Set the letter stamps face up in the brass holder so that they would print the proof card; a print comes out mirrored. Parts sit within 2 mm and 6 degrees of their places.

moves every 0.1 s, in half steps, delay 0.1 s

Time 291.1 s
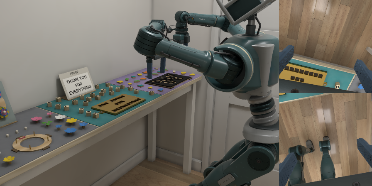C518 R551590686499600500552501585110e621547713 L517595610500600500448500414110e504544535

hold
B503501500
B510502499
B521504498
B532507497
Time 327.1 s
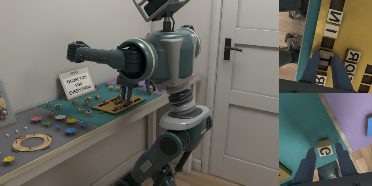C518 R514645705511599487578499562035e569565747 L479642652490599486417500556023e425570617

L500512500
R500502500 L502512500
L500510500
L500506500
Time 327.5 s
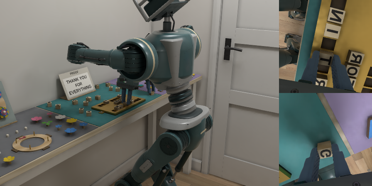C518 R513646705511599487578499562023e568565747 L479645652490599486417500556023e425572618

R500500500500500500490 L500504500500500500510
R500492500 L500502502500500500509
R500478500 L500498502
R498464498 L500488500
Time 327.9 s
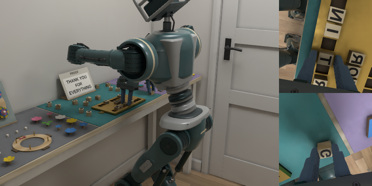C518 R514645705511599487578499562023e569565747 L479645652490599486417500556032e425572618

R495456494500504500500 L496478498502498500500
R486456479500512500500 L482468498502488500500
R473462461500520500500 L466460498502474498500
R455472437500532500500 L435464495504450498500
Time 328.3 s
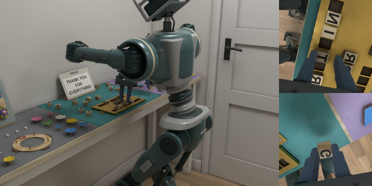C518 R511636702510599487582500557023e569563747 L477640652491599486414500551032e424570616

R440482416500542500500 L407474492504430498500
R433488401500550500500 L384482491506414497500
R428490395500554502500e361478481 L372488492508406499500
R426492394500554502500e357478466 L368492493506402501500
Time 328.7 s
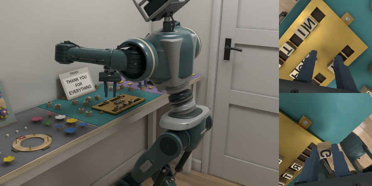C518 R499632684506599485596499529023e547558747 L456635651501599488400501499032e416567598

R425496392498554502500e362486451 L366496493506402503500
R426502394498554502500e368492436 L366502493507404505500
R426506396498554502500 L368506493507404505500
R424512394500556502500 L364512493505402508500
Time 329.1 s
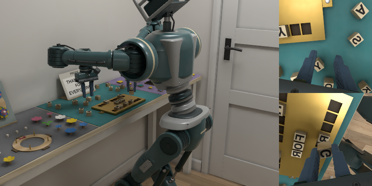C518 R484631661499599484599500490023e517555737 L427634649505600495426501432032e413567580

R426516396500554500500 L366516493503404508500
R433522407500550502500 L378522492503414508500e499508494
R441526422500542502500 L397528494501426508500e499508506
R458526444498530502500 L427526496501446506500
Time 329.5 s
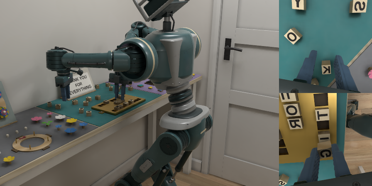C518 R469635639493599486589500454023e495557718 L399638647502600500486500401032e413569574

R472520469498518502500 L458520499500468504500
R487510487500510502500 L482510500
L496502502500498502500
L500500502
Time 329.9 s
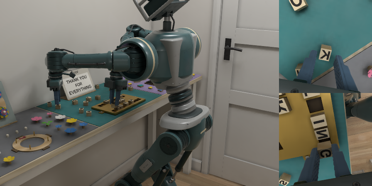C518 R464638632490599486582500443023e488560709 L391642646500600500507500400032e413571576

R500500502
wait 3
L502500502
hold
hold
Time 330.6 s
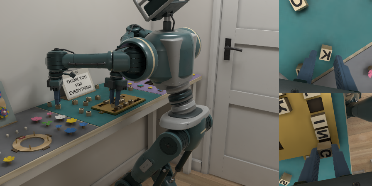C518 R464638633490599486582500443023e488560709 L391642647500600500507500400032e413571576

hold
R500510500498500500500 L500512500500498500500
R502518500 L500522500
R500520500498500500500 L500526498
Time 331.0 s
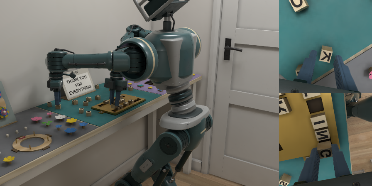C518 R464640633490598486582500443023e488561709 L391643647500600500508500400032e413571577

R500516500 L498520500500498500481
R500514500 L500512500
R500512500 L500506500500500500500
R500512500
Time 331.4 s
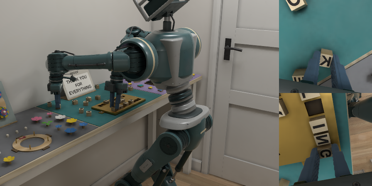C518 R464643633490598485582500443023e488563709 L391647647500600500509500400020e413573577

R500512500
hold
R500502500500500500513 L500500500500500500490
L500492500
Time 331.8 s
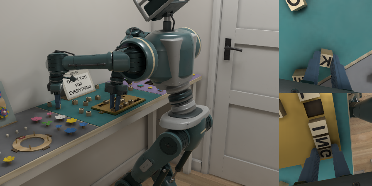C518 R464645633490598485582500443023e488564709 L391647647500600500508500400019e413573577

R500500500 L500478500
R500490500 L500462500
R500478504500498500500 L504456502500494500500
R498466518502488500500 L519456506500480500500
